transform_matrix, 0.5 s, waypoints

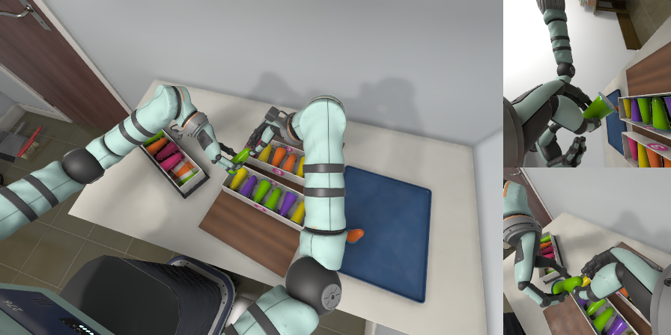R 564 -150 268, -60 47 -64, 80 42 -44, 27, tips 13 20 104, 18 59 105, 4 60 105. L 528 -118 238, 29 -62 -73, 72 64 -26, 24, tips 13 -21 104, 17 -57 105, 3 -57 105. Base. Camera 317 -292 760, 36 22 -91, 43 -90 -5
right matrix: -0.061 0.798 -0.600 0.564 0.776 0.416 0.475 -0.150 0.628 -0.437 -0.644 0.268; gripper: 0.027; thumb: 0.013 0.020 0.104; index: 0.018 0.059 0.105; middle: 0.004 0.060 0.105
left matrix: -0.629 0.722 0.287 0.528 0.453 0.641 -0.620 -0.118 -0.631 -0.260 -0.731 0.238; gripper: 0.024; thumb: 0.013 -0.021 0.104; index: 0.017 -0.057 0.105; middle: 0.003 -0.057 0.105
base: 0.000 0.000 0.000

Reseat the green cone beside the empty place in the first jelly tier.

right matrix: -0.062 0.802 -0.594 0.549 0.772 0.415 0.481 -0.138 0.632 -0.429 -0.645 0.253
left matrix: -0.629 0.722 0.287 0.527 0.453 0.641 -0.620 -0.118 -0.632 -0.260 -0.730 0.238; gripper: 0.009; thumb: 0.014 -0.031 0.101; index: 0.017 -0.051 0.103; middle: 0.003 -0.054 0.104
